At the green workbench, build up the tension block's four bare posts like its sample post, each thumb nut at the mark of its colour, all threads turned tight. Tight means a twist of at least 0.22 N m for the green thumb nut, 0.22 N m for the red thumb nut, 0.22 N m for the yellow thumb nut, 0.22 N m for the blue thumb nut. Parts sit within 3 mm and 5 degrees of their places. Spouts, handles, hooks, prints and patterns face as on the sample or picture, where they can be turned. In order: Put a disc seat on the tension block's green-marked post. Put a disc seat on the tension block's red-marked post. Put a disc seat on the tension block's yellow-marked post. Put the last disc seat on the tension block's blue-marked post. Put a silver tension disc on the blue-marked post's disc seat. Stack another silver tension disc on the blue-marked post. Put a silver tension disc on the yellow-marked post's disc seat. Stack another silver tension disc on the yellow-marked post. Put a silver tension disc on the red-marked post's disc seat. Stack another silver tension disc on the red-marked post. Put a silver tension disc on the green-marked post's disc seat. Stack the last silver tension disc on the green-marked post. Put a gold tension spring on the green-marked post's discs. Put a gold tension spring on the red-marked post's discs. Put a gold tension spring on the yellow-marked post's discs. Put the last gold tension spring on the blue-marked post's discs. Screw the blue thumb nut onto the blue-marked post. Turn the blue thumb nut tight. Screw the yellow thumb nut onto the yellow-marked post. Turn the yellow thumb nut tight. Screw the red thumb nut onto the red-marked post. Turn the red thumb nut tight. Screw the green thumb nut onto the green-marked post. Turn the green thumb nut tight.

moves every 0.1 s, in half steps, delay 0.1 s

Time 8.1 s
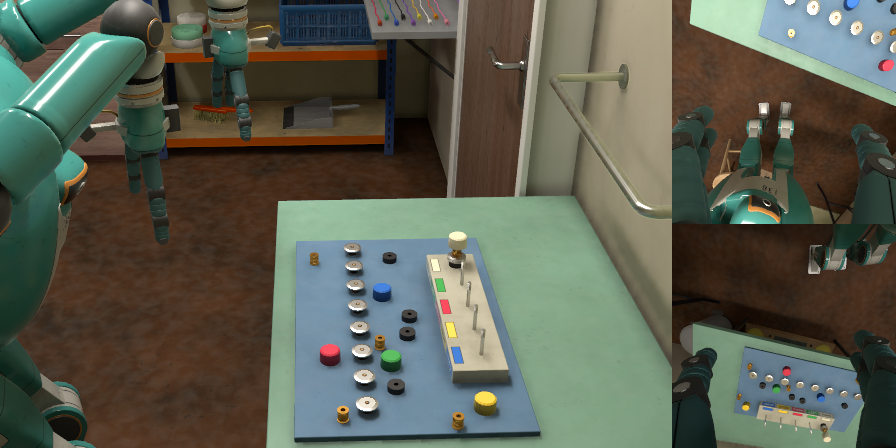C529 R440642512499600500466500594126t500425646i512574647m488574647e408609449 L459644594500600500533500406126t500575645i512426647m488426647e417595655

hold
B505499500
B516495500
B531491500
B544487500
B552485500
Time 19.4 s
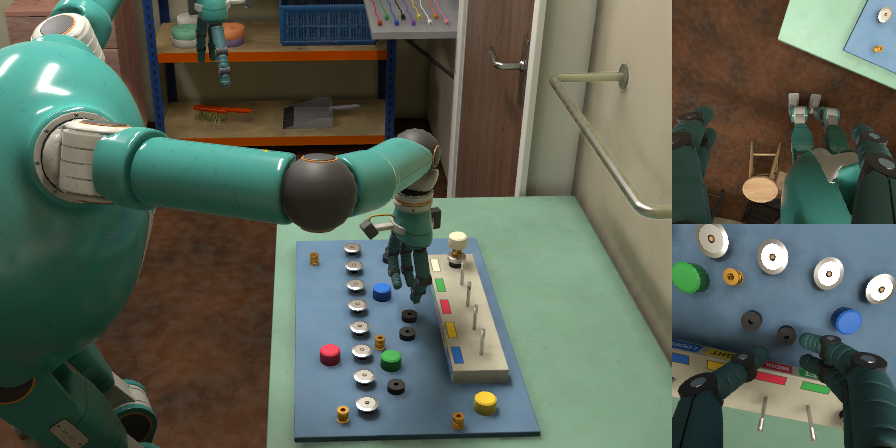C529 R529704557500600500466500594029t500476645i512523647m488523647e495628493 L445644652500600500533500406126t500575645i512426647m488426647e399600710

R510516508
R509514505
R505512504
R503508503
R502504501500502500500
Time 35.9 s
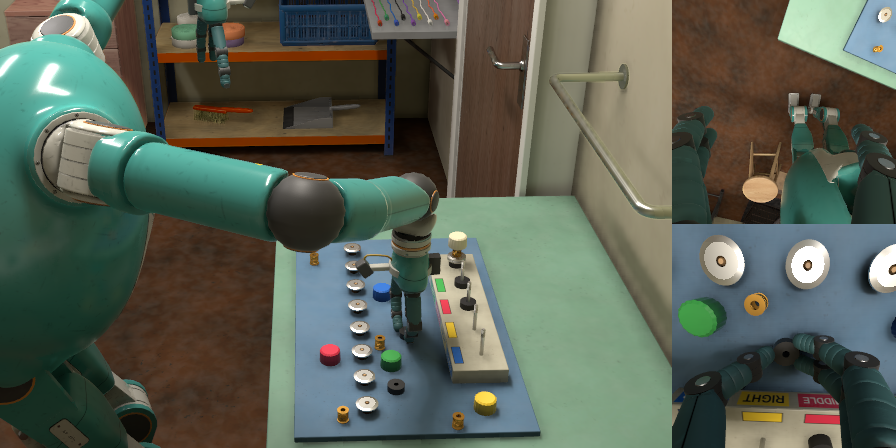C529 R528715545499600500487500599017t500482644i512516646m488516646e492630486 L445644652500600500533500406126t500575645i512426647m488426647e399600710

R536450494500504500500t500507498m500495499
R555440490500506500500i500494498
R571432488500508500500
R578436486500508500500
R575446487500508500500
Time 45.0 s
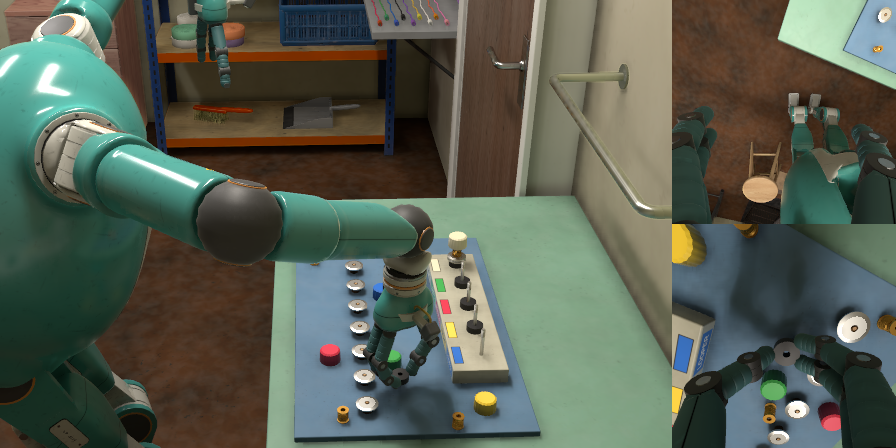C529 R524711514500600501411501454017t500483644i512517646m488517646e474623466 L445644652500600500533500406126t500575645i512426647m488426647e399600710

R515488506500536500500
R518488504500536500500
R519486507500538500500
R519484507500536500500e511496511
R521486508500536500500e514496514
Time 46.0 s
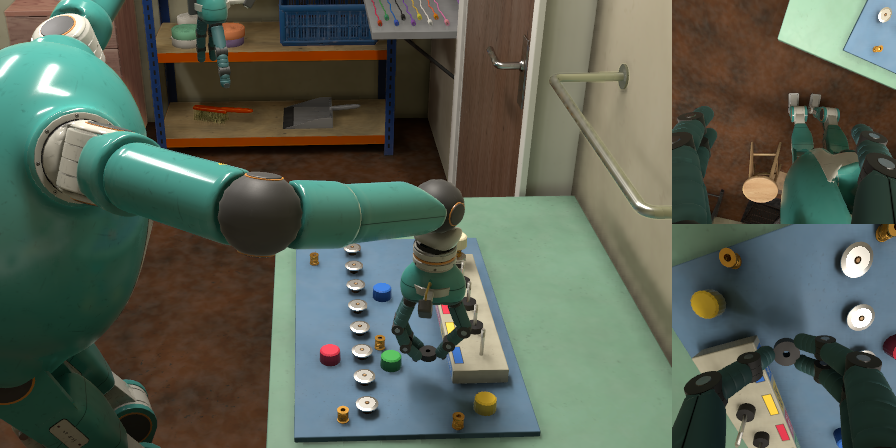C529 R534704517500600500403500522017t500483644i512517646m488517646e480623471 L445644652500600500533500406126t500575645i512426647m488426647e399600710

R522486508500536500500
R522488508500536500500
R522488508500536500500
R522488508500536500500
R521486506500536500500
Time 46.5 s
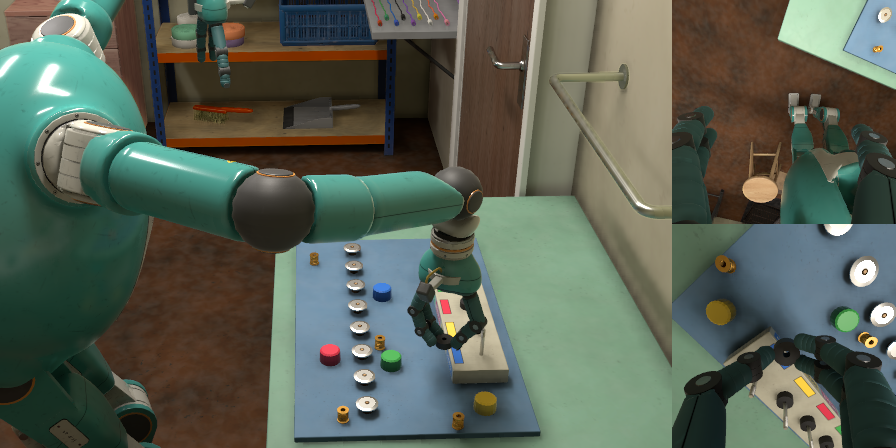C529 R540700520500600500416500554017t500483644i512517646m488517646e483624474 L445644652500600500533500406126t500575645i512426647m488426647e399600710

R522486508500536500500
R522488508500536500500
R522488508500536500500
R521488508500536500500
R521490508498538499500e514494520
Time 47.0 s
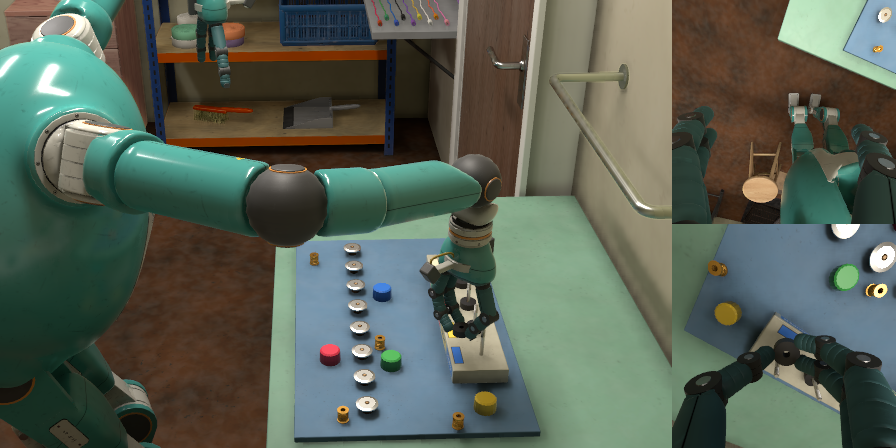C529 R546697522500600500439500579017t500483644i512517646m488517646e487624479 L445644652500600500533500406126t500575645i512426647m488426647e399600710

R521492508498536499500
R519490505500536500500
R516494504500536500500
R515494506501536498500
R513496505500538500500
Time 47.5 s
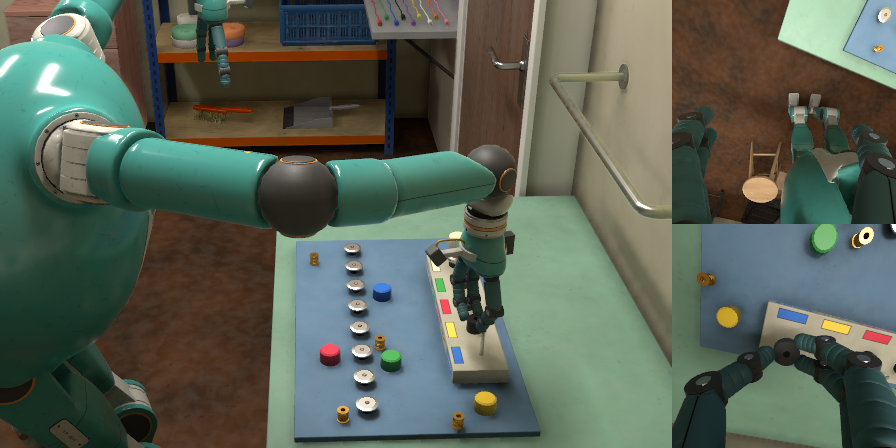C529 R552695523500600500470500595017t500483644i512517646m488517646e490624483 L445644652500600500533500406126t500575645i512426647m488426647e399600710

R513496505500536500500
R511500504500528500500
R508504501500520500500
R502508501500510500500
R500510500
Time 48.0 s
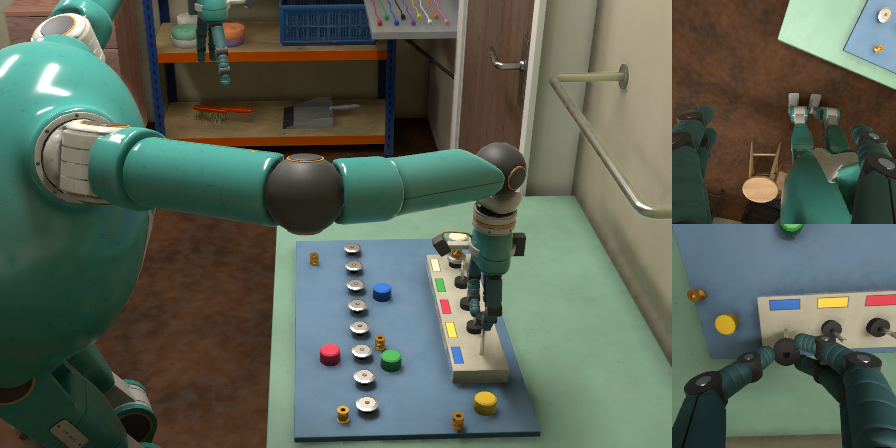C529 R554695524500600500497500600017t500483644i512517646m488517646e491625486 L445644652500600500533500406126t500575645i512426647m488426647e399600710

R500506500
hold
hold
R500504500
R500508500
R500512500
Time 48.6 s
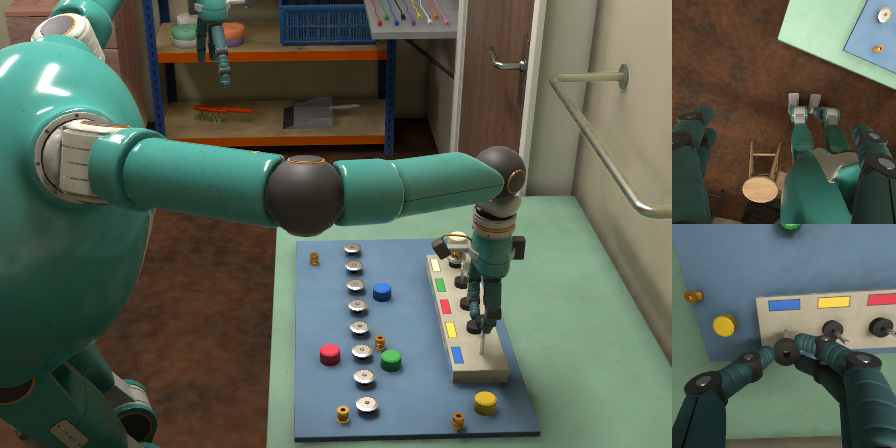C529 R554696524500600500497500600017t500483644i512517646m488517646e492625486 L445644652500600500533500406126t500575645i512426647m488426647e399600710

R500516500
R500526500
R500534500t500505499i500493498m500496500
R500538500
R500538500
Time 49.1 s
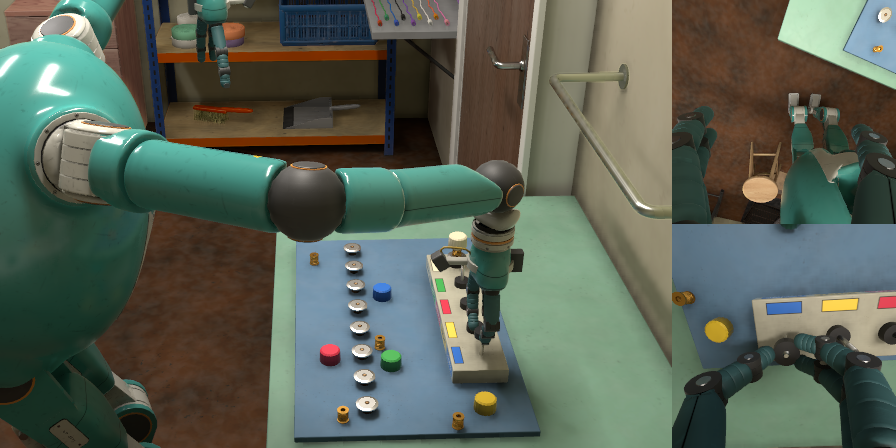C529 R554702524500600500497500600018t500483644i512517646m488517646e492628487 L445644652500600500533500406126t500575645i512426647m488426647e399600710

R500530500t500507498m500496499
R500520500t500506498i500495498m500497499
R500512500t500502500i500498500m500499500
R500506500t500499500i500501500m500501500
Rt500498500i500502500m500502500
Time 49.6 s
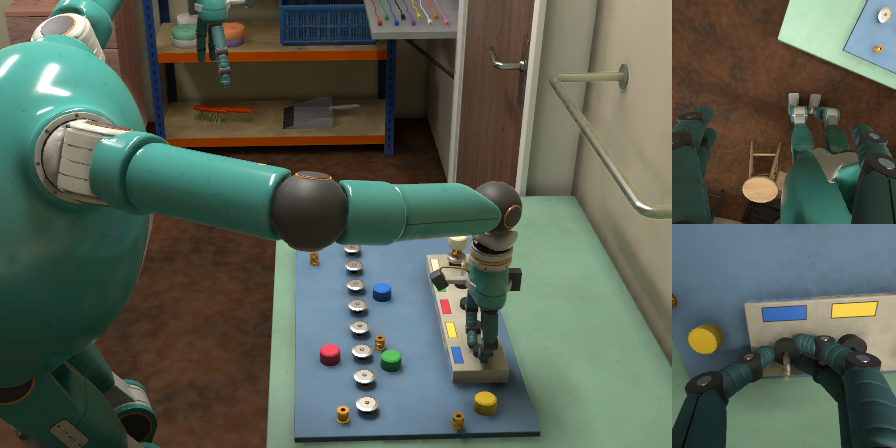C529 R554709524500600500497500600018t500482645i512517646m488517647e493631488 L445644652500600500533500406126t500575645i512426647m488426647e399600710

Rt500497500i500503500m500504500
Rt500496500i500504500m500505500
Rt500495500i500505500m500507500
Rt500495500m500507500
R500498500t500496500i500504500m500507500
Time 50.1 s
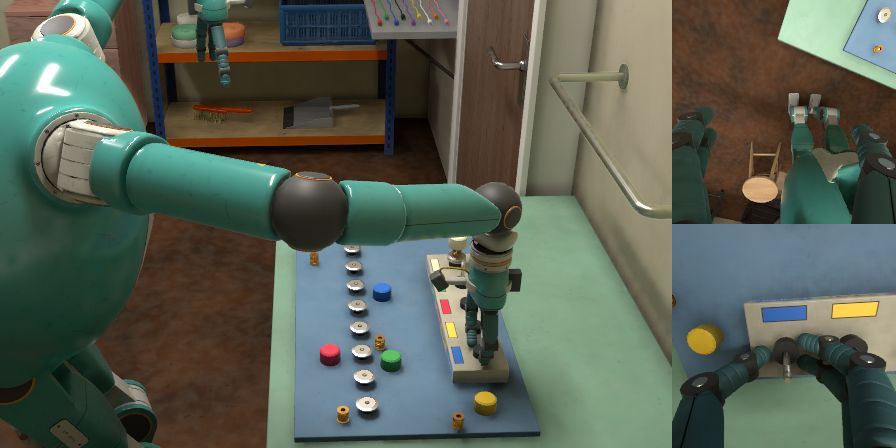C529 R554709524500600500497500600027t500477645i512521646m488521646e493631487 L445644652500600500533500406126t500575645i512426647m488426647e399600710

R500490500t500497500i500503500m500507500
R500478500m500503500
R498460499m500499500
R493446497
R475446486
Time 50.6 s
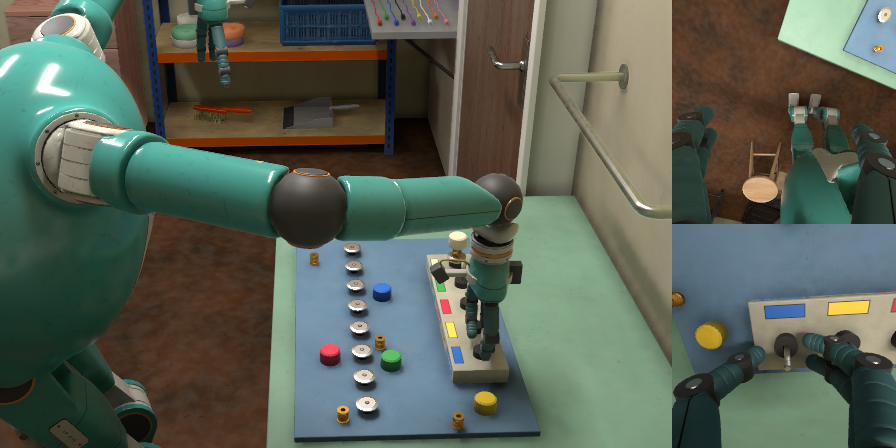C529 R554704524500600500497500600037t500473645i512526646m488528646e492629487 L445644652500600500533500406126t500575645i512426647m488426647e399600710

R452456474
R431476462
R418492457
R415508453
R417518454
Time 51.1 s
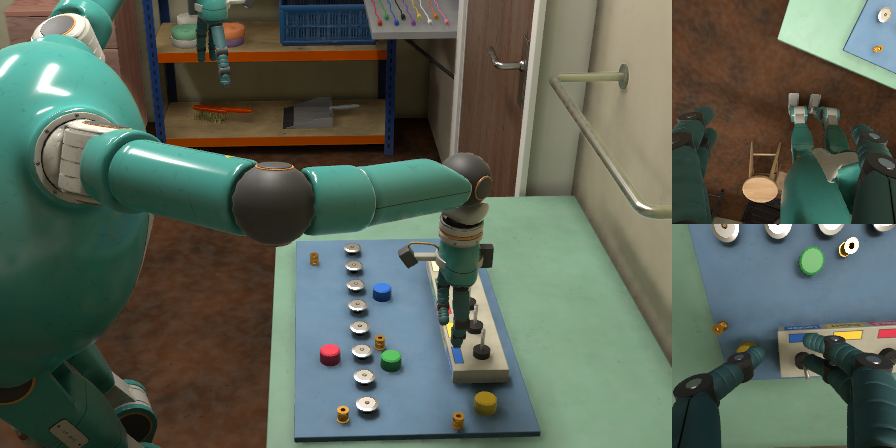C529 R540695517500600500497500600036t500473645i512526646m488526646e481621473 L445644652500600500533500406126t500575645i512426647m488426647e399600710

R416528456
R418534457
R424538459
R433540462
R454538474
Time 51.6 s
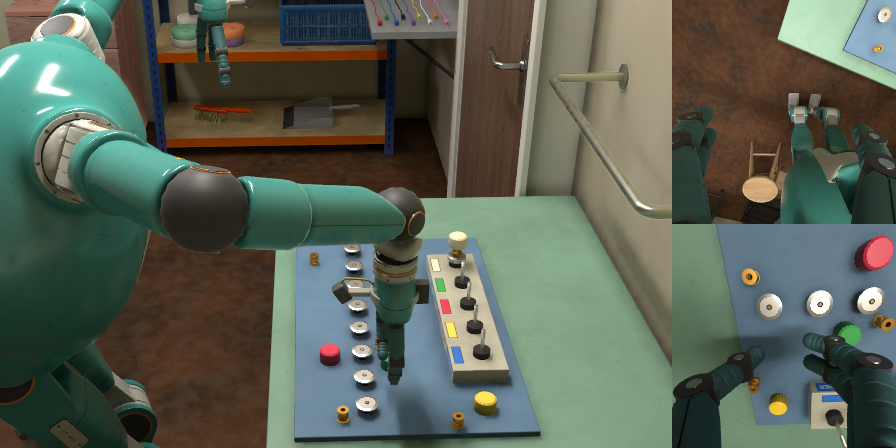C529 R517703505500600500497500600036t500473645i512526646m488526646e465616460 L445644652500600500533500406126t500575645i512426647m488426647e399600710

R475532486
R489518494
hold
hold
R501508503
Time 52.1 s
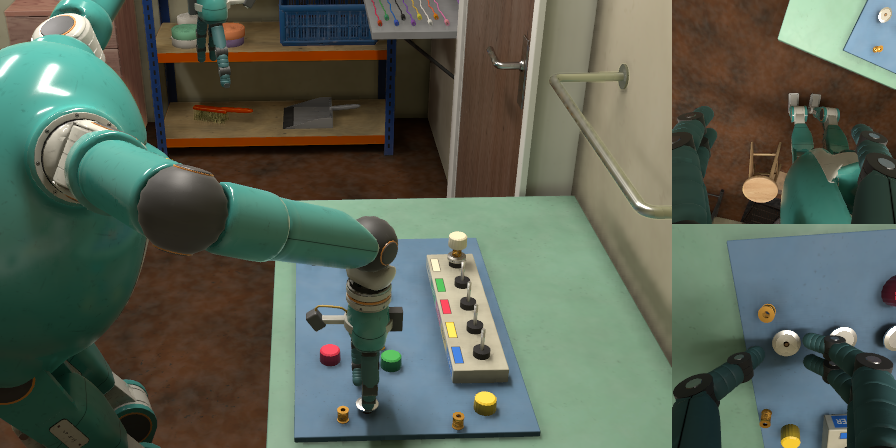C529 R510709501500600500497500600036t500473645i512526646m488526646e461615458 L445644652500600500533500406126t500575645i512426647m488426647e399600710

R501518503
R502522501
R501520498t500503500i500498500m500497500
R500516500m500498500
R499512502m500498500
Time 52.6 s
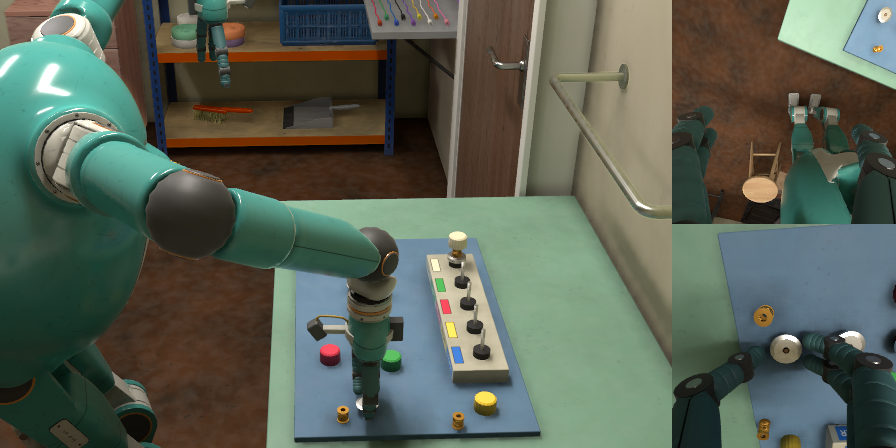C529 R510714501499600500497500600034t500474645i512525646m488525646e463616459 L445644652500600500533500406126t500575645i512426647m488426647e399600710

Rt500502500m500499500
Rt500505498i500496499m500496499
R501500498t500501500i500499500m500499500
Rt500504500i500497500m500497500
Rt500506499i500496499m500496499
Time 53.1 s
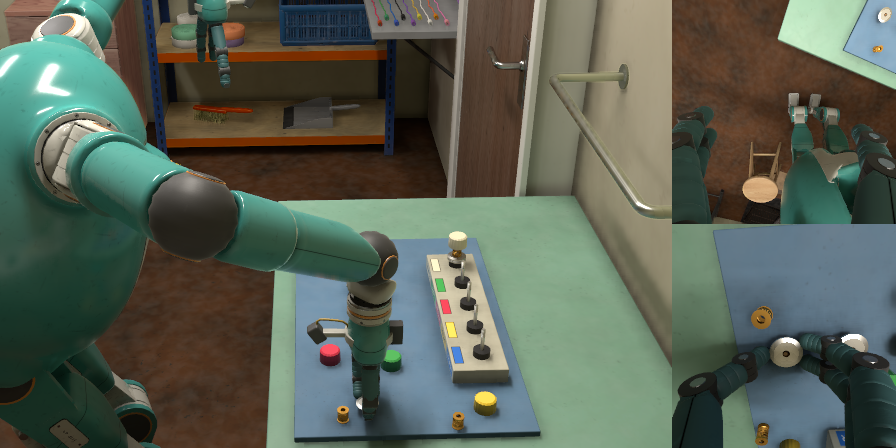C529 R510715501499600500497500600028t500478645i512523646m488523646e463617459 L445644652500600500533500406126t500575645i512426647m488426647e399600710

Rt500507498i500495499m500495499
R500498500t500507498i500493499m500494499
R500490500m500494499
R501480503t500507498
R517474511m500494499
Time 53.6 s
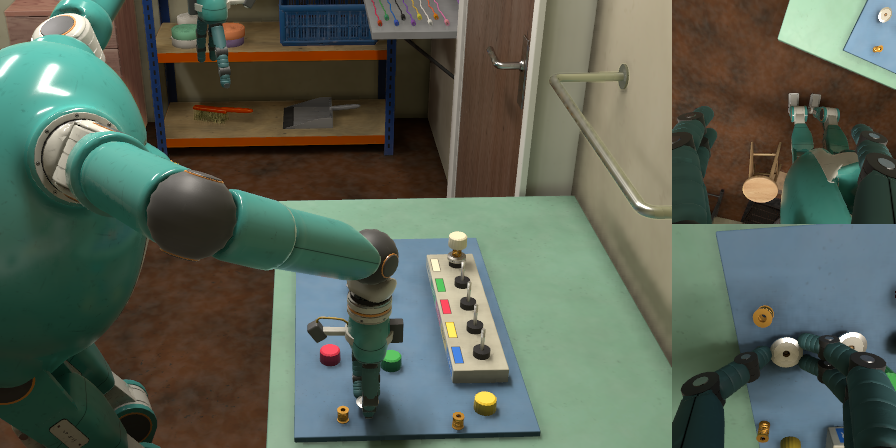C529 R510713501499600500497500600024t500480645i512521646m488521646e463617459 L445644652500600500533500406126t500575645i512426647m488426647e399600710

R537468520t500508498
R557464530e537508522
R571462539e548510531
R580462543e556510540
R580464543e558514545
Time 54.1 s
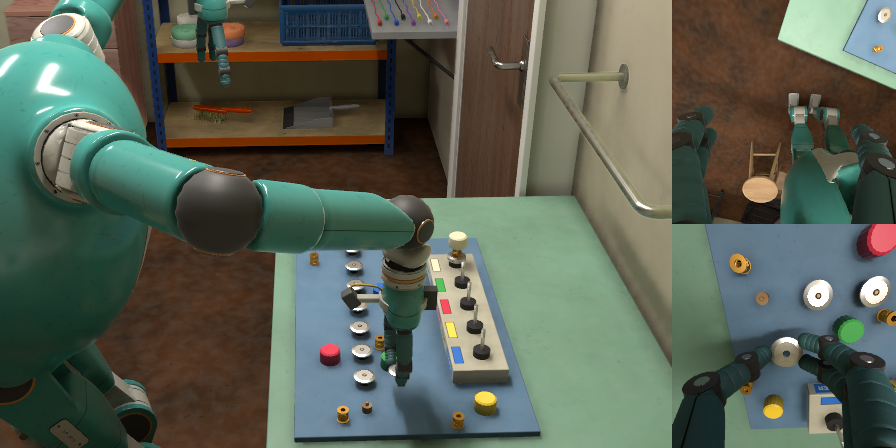C529 R524704508499600501497499600024t500480645i512521647m488521647e470618463 L445644652500600500533500406126t500575645i512426647m488426647e399600710

R581464545 Le496496499
R581468545
R582472543
R576482541
R560494533
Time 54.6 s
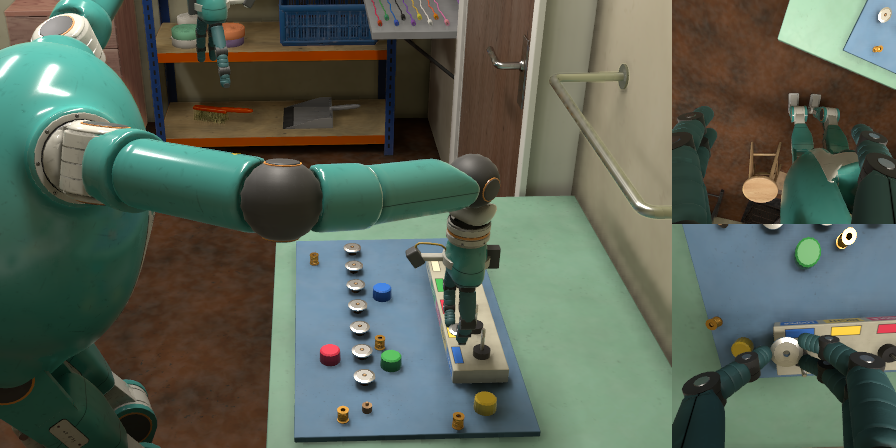C529 R547696520499600500497500600024t500480645i512521647m488521647e485622478 L445644652500600500533500406126t500575645i512426647m488426647e399599710

R541506522
R520512510
R506512502
R500508500
hold
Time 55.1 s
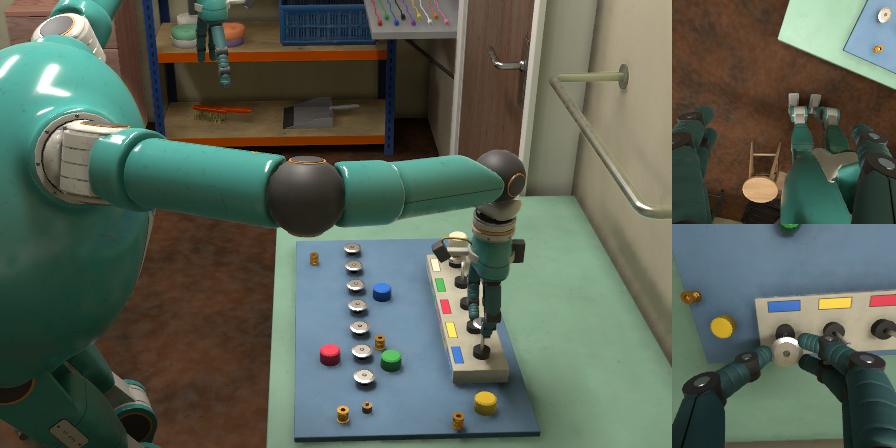C529 R554697524500600500497500600024t500480645i512521647m488521647e492626487 L445644652500600500533500406126t500575645i512426647m488426647e399599710

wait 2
R501502498
R503506499
R503510499
R500514500
R500520500
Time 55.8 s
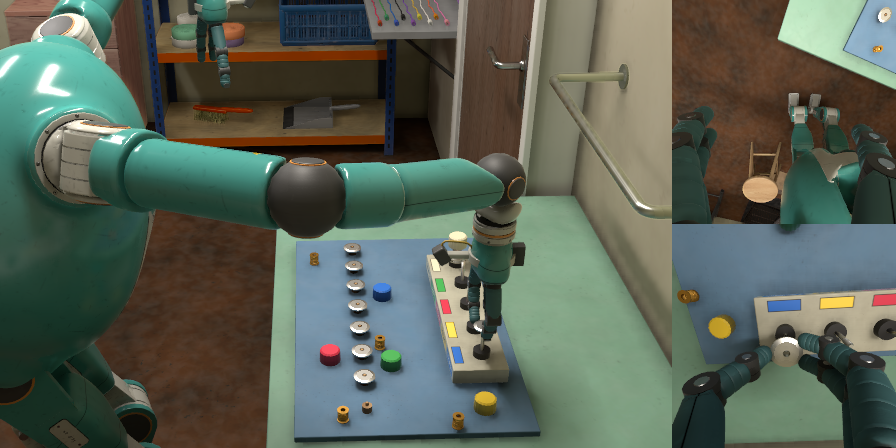C529 R555699524500600500497500600024t500480645i512521647m488521647e492626487 L445644652500600500533500406126t500575645i512426647m488426647e399599710

R500526500
R501528498
R500526500
R500524500t500507498i500493498
R500518500t500505498i500495498m500495498
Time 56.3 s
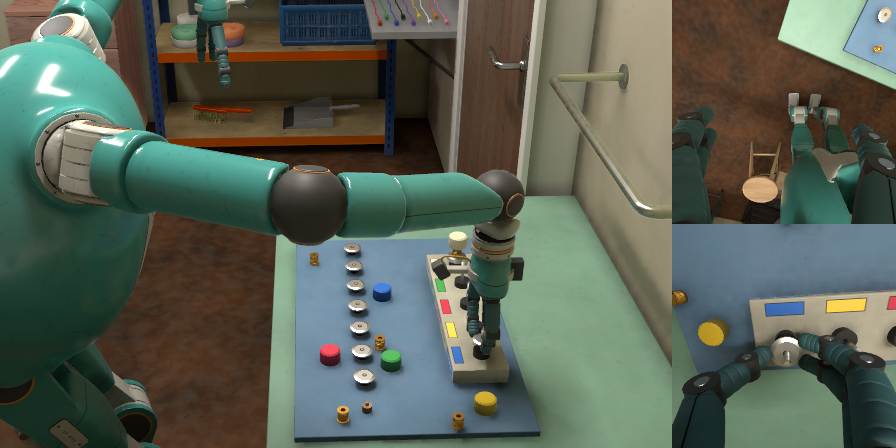C529 R555705524500600500497500600024t500480645i512521647m488521647e493629487 L445644652500600500533500406126t500575645i512426647m488426647e399599710

R500512500t500502499i500498499m500498499
R500506500t500499500i500501500m500501500
Rt500498500i500503500m500503500
Rt500497500i500504500m500504500
Rt500496500i500505500m500505500
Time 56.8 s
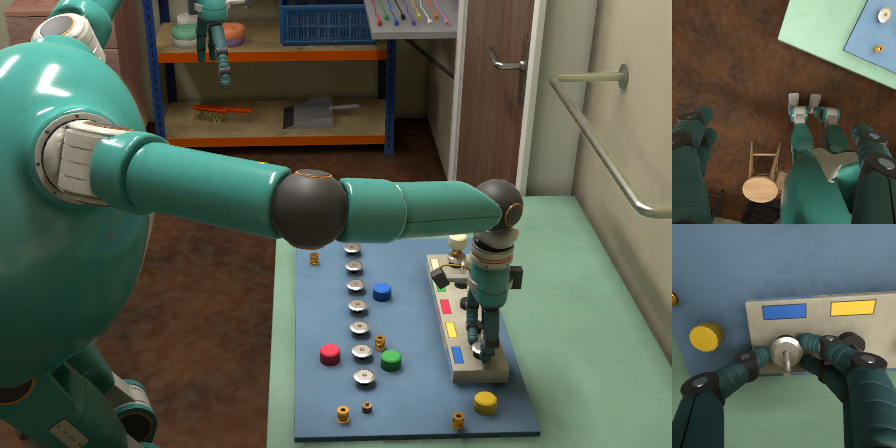C529 R555708524500600500497500600027t500478645i512522647m488522646e493630488 L445644652500600500533500406126t500575645i512426647m488426647e399599710

Rt500494500
Ri500503500m500503500
R500498500
R500490500
R498482499
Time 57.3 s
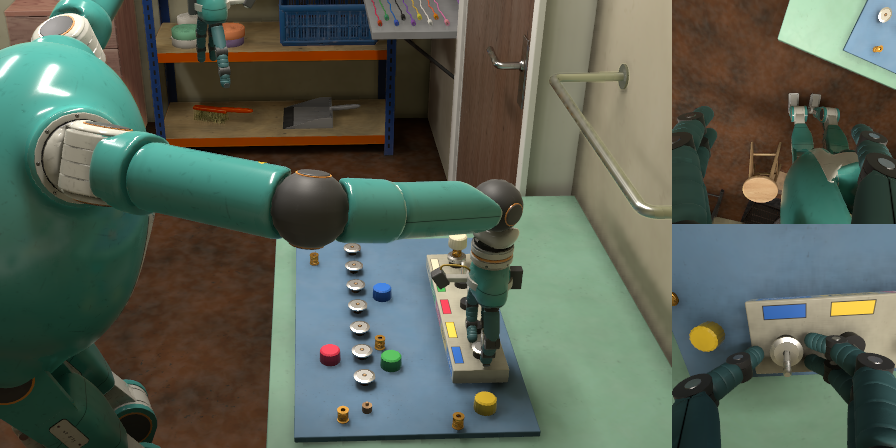C529 R555708524500600500497500600039t500472645i512528647m488528647e493630488 L445644652500600500533500406126t500575645i512426647m488426647e399599710

R484476496
R468476494
R444484490t500504499i500497499m500497499
R424494487t500500501i500499500m500499500
R414500485t500503500i500498500m500498500
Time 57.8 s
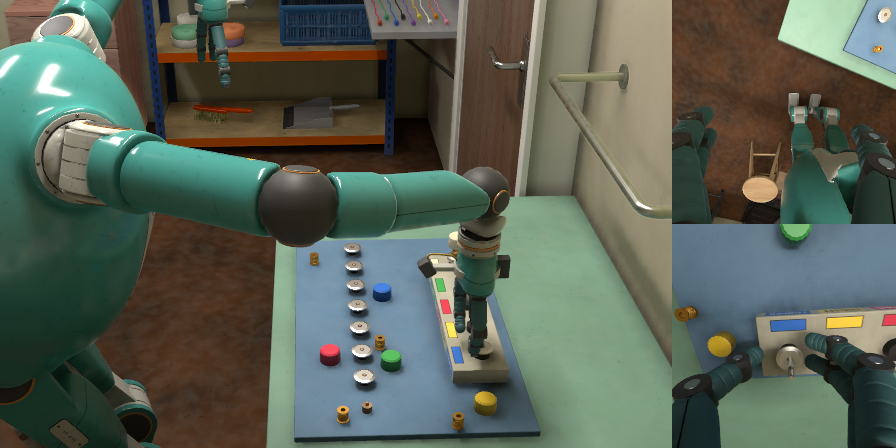C529 R547703523500600500497500600038t500472645i512527646m488527646e489626481 L445644652500600500533500406126t500575645i512426647m488426647e399599710

R410504484t500499500i500501500m500501500
R410512484i500500501m500500501
R409514486t500499500
R414518485
R426518487i500499500m500499500
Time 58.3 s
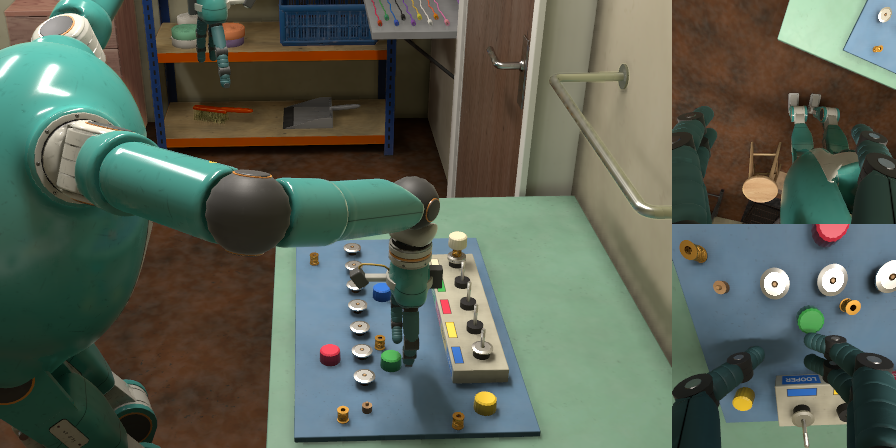C529 R523705519500600500497500600037t500473645i512527647m488527647e475621467 L445644652500600500533500406126t500575645i512426647m488426647e399599710

R446520491
R466518494
R486510497
R496504500
hold
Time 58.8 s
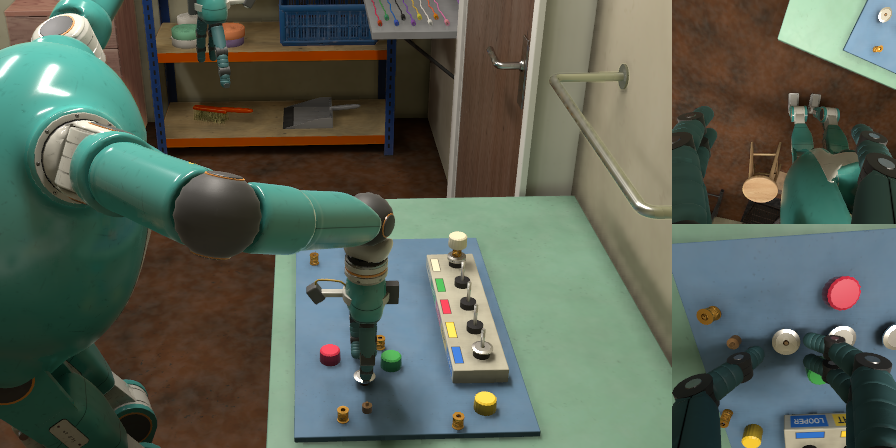C529 R510709516500600500497500600037t500472645i512526647m488526647e469619462 L445644652500600500533500406126t500575645i512426647m488426647e399599710

R500500500
hold
R500508500
R500518500
R500522500e510502508
R502522501t500503500i500497499m500497499
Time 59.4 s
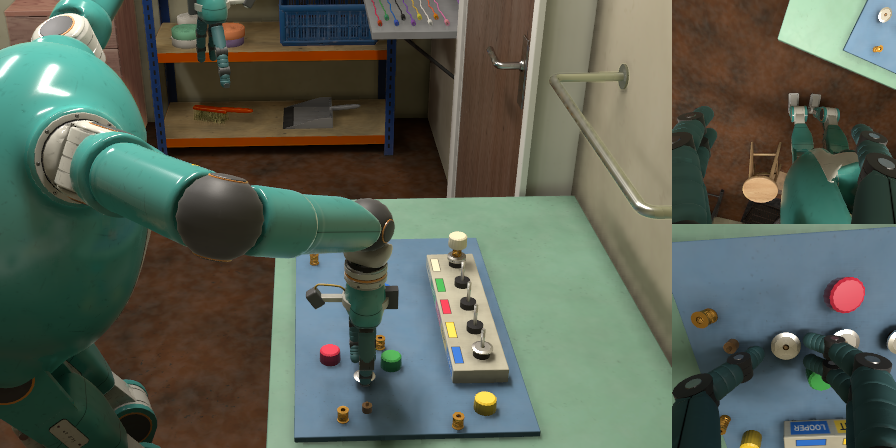C529 R509711516499600500497500600037t500472645i512526647m488526647e470619463 L445644652500600500533500406126t500575645i512426647m488426647e399599710

R502516501
R498514499
R500506500t500502500i500498500m500498500
Rt500499500i500501500m500501500
Rt500503499i500498500m500498500
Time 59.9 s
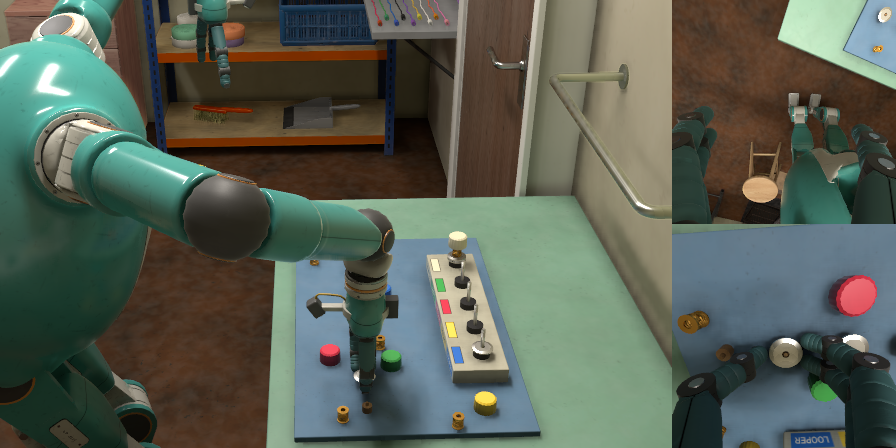C529 R510715516499600501497499600031t500475645i512524646m488524646e471620464 L445644652500600500533500406126t500575645i512426647m488426647e399599710

Rt500503500i500497500m500498500
Rt500504500i500496500m500496500
Rt500503500i500496500m500496500
Rt500499500i500501500m500496500
Rt500502500i500499500m500499500
Rt500506498i500497499m500498499
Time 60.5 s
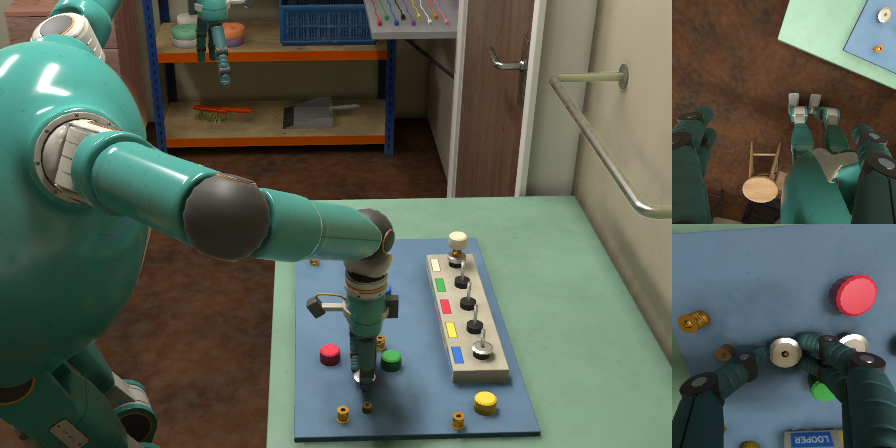C529 R510715516499600501497499600027t500477645i512521646m488521647e471620464 L445644652500600500533500406126t500575645i512426647m488426647e399599710

Rt500509498i500495499m500496499
Rt500506498i500496499m500497499
R500496500i500495499m500495499
R500486500
R510472502
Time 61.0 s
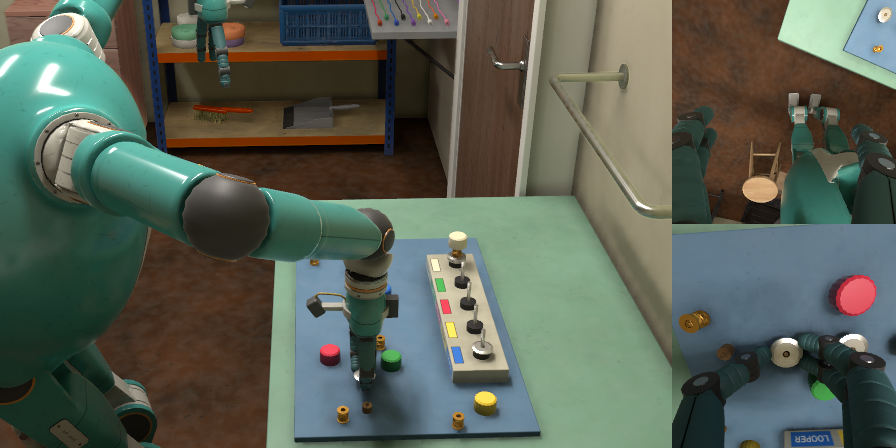C529 R510714516499600500497499600024t500479645i512521646m488521647e471620464 L445644652500600500533500406126t500575645i512426647m488426647e399599710

R530462505t500506498
R554456509
R578454514i500495498m500495498
R594458518
R599462520
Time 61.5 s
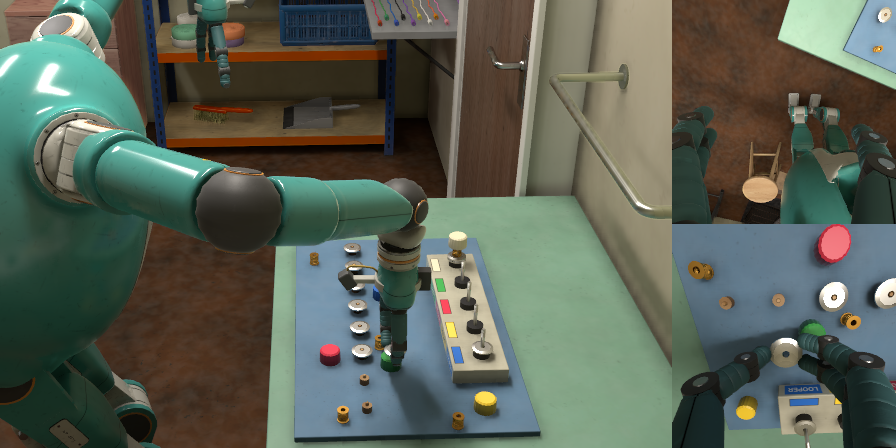C529 R524703519499600500497499600024t500479645i512520646m488521646e474620467 L445644652500600500533500406126t500575645i512426647m488426647e399599710

R600468518t500507498i500495499
R602472519m500495499
R592482517i500494499m500494499e551510564
R574492513m500494498
R548500507t500508498
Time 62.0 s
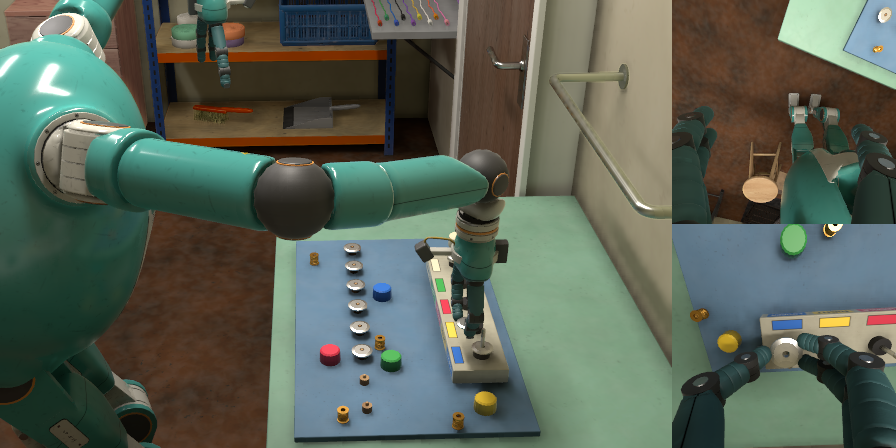C529 R550696524499600500497500600024t500479645i512520647m488521646e489624482 L445644652500600500533500406126t500575645i512426647m488426647e399599710

R522508504i500494498
R504508500
hold
hold
hold
